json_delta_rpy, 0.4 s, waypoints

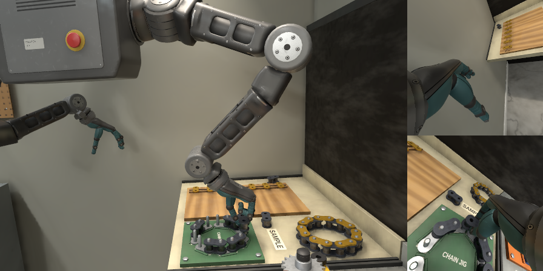R 36 -430 61, 1 -5 -100, 15 -99 5, 1, tips 16 36 123, 16 59 124, 6 45 62, -10 43 56. L 352 121 209, -1 -1 -100, -71 71 0, 96, tips 15 12 123, 21 -106 124, 4 -106 125, -13 -107 122. Base. Camera -713 -439 456, 97 14 -18, 14 -99 -5

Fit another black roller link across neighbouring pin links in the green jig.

{"right": {"position": {"x": -0.2, "y": 0.4, "z": -18.9}, "grip": 0.00, "thumb": {"thumb_x": 1.8, "thumb_y": 9.4, "thumb_z": -3.0}, "index": {"index_x": 1.0, "index_y": -9.9, "index_z": -2.8}, "middle": {"middle_x": 0.0, "middle_y": 0.0, "middle_z": -0.1}, "ring": {"ring_x": 0.0, "ring_y": 0.0, "ring_z": -0.1}}, "left": {"position": {"x": 0.2, "y": 0.0, "z": 0.1}, "thumb": {"thumb_x": -0.1, "thumb_y": -0.1, "thumb_z": 0.0}, "index": {"index_x": 0.0, "index_y": 0.1, "index_z": 0.0}, "middle": {"middle_x": 0.0, "middle_y": 0.1, "middle_z": 0.0}, "ring": {"ring_x": -0.1, "ring_y": 0.0, "ring_z": 0.0}}, "base": {"forward": 0.0, "left": -0.1, "turn_left": 0.0}}
